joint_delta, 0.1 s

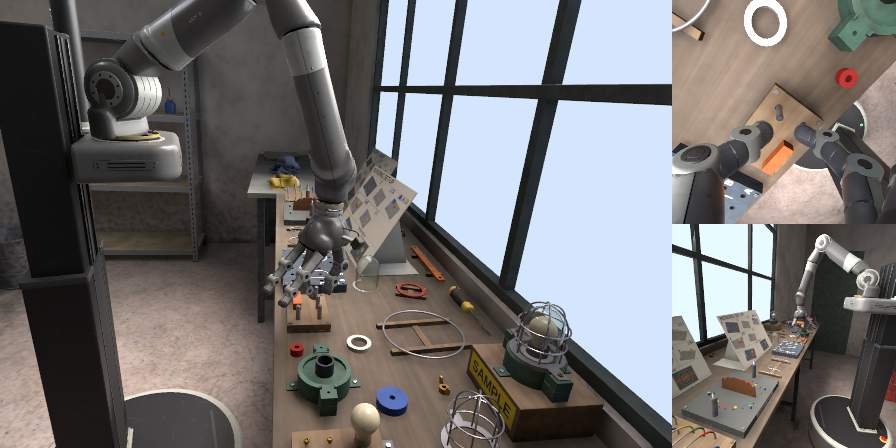R joints 28 47 -6 114 -3 25 118, 439 -264 103, -7 -3 -100, -93 -36 7, 21, tips 0 -23 176, 30 124 157, 0 21 178, -30 124 157. Torso joints 919. Base. Camera 149 -1012 531, 37 87 -32, 93 -37 6

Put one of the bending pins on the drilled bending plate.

R500509500496503494501501t500499500i500500500m500501500r500500500
